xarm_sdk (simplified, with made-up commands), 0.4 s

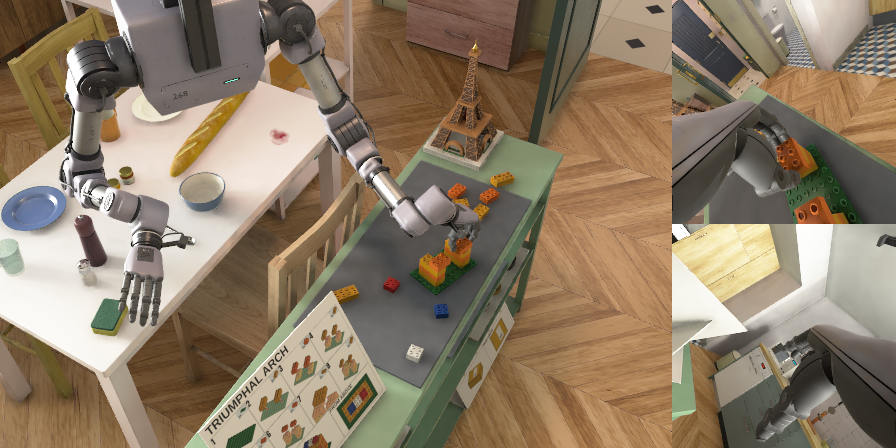R 454 -291 1103, 54 -45 -71, 79 -1 61, 96, tips 15 -12 123, 26 105 124, 5 106 125, -16 106 122, -40 102 103. L 411 515 890, 0 -1 -100, 27 -96 1, 41, tips 14 -18 124, 23 -74 125, 5 -74 125, -12 -42 56, -28 -39 51. Base. Camera 1493 -301 2356, -63 27 -72, 42 91 -3
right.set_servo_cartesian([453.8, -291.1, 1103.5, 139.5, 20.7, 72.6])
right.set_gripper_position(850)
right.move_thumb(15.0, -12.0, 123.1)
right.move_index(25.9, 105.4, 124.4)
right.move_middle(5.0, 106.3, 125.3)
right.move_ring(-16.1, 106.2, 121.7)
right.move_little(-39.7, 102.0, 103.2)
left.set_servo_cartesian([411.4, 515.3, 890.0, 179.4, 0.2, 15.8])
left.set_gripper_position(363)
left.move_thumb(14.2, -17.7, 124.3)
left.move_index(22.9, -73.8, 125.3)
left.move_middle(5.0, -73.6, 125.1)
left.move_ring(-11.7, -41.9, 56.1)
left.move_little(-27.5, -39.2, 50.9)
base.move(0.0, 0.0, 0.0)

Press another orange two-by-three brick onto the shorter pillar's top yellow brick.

right.set_servo_cartesian([453.7, -291.1, 1103.5, 139.5, 20.7, 72.6])
left.set_servo_cartesian([408.4, 514.4, 886.6, 179.2, 0.2, 15.6])
left.set_gripper_position(233)
left.move_thumb(19.7, -62.0, 107.3)
left.move_index(20.9, -51.6, 119.1)
left.move_middle(5.0, -50.3, 116.4)
left.move_ring(-11.5, -41.5, 56.2)
left.move_little(-27.2, -38.9, 51.6)
base.move(0.0, -0.1, 0.0)
